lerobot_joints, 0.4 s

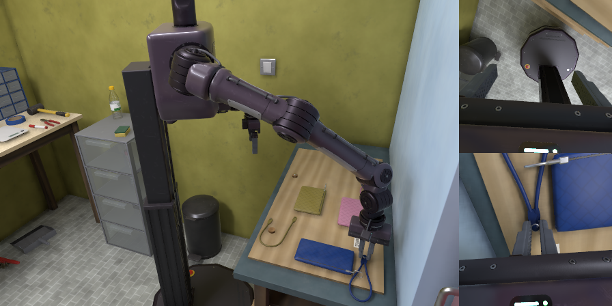R joints 70 28 -122 39 -48 17 -127, 560 -355 890, 0 0 -100, -87 49 -1, 12. L joints -31 2 -12 135 -19 -105 29, 270 145 1041, 0 0 -100, 0 -100 0, 110. Torso joints 945. Base. Camera 145 -1073 1650, 2 88 -47, 100 -4 -4
{"right_j1.pos": 70.4, "right_j2.pos": 27.6, "right_j3.pos": -122.4, "right_j4.pos": 39.3, "right_j5.pos": -48.3, "right_j6.pos": 17.5, "right_j7.pos": -127.2, "right_grip.pos": 11, "left_j1.pos": -31.3, "left_j2.pos": 1.6, "left_j3.pos": -11.9, "left_j4.pos": 135.3, "left_j5.pos": -18.7, "left_j6.pos": -105.2, "left_j7.pos": 29.2, "left_grip.pos": 100, "t1.pos": 945.2, "forward.pos": 0.0, "left.pos": 0.0, "turn_left.pos": 0.0}

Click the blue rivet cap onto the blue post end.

{"right_j1.pos": 72.2, "right_j2.pos": 30.3, "right_j3.pos": -121.7, "right_j4.pos": 44.2, "right_j5.pos": -48.9, "right_j6.pos": 15.4, "right_j7.pos": -126.6, "right_grip.pos": 0, "left_j1.pos": -31.8, "left_j2.pos": 1.8, "left_j3.pos": -12.0, "left_j4.pos": 135.9, "left_j5.pos": -18.8, "left_j6.pos": -105.1, "left_j7.pos": 29.4, "left_grip.pos": 100, "t1.pos": 944.9, "forward.pos": 0.0, "left.pos": -0.1, "turn_left.pos": 0.0}
